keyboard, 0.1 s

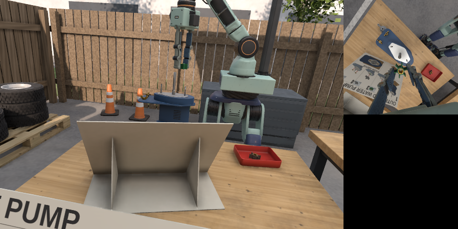R 44 83 841, 0 100 -1, 67 1 74, 40. Base. Camera 479, 2 33 94, 100 -7 0

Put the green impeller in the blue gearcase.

> a5 w7 q1 x1
